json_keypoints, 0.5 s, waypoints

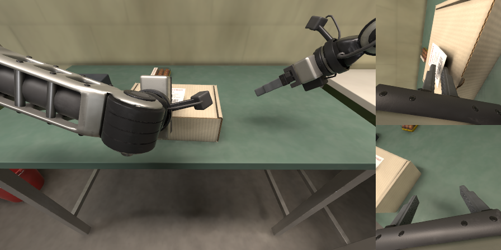R 514 -233 112, 53 44 -73, 60 -80 -4, 88. L 447 51 108, 90 -6 -43, -43 3 -90, 13. Base. Head 0 41. Camera 124 0 310, 75 0 -66, 0 -100 0
{"right": {"points": [450.7, -285.6, 199.0, 481.2, -189.7, 114.2, 546.5, -275.9, 109.3]}, "left": {"points": [339.0, 57.5, 158.9, 440.3, 51.0, 92.9, 454.3, 50.1, 122.7]}, "base": [0.0, 0.0, 0.000], "head": [-0.002, 0.719]}

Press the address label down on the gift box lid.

{"right": {"points": [450.4, -286.8, 198.3, 480.5, -190.1, 114.2, 546.9, -275.4, 109.6]}, "left": {"points": [330.2, 62.1, 193.9, 419.7, 50.5, 113.1, 438.4, 54.6, 139.9]}, "base": [0.1, 0.2, 0.000]}
